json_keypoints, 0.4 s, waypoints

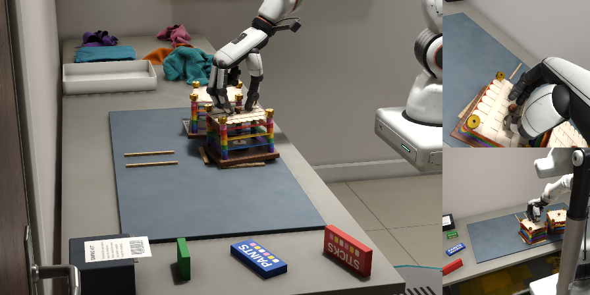R 587 -30 146, -3 5 -100, 99 12 -2, 32, tips 21 39 177, 33 93 179, 9 93 178, -14 57 93, -30 56 85. Base. Camera 981 1706 711, -18 -92 -36, -98 20 0
{"arm": {"points": [590.5, -36.2, 266.1, 561.0, -33.4, 146.9, 613.1, -27.2, 145.7], "thumb": [21.5, 39.4, 176.6], "index": [33.2, 93.0, 178.5], "middle": [9.3, 93.3, 178.0], "ring": [-14.0, 56.7, 93.5], "little": [-30.1, 55.7, 84.6]}, "base": [0.0, 0.0, 0.000]}

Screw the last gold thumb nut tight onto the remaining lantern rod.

{"arm": {"points": [590.2, -35.8, 265.6, 566.0, -32.3, 146.2, 607.5, -27.4, 145.3], "thumb": [21.4, 44.6, 176.6], "index": [33.2, 86.0, 178.5], "middle": [9.3, 88.1, 178.0], "ring": [-14.1, 56.7, 93.4], "little": [-30.2, 55.9, 84.9]}, "base": [-0.1, -0.3, 0.000]}
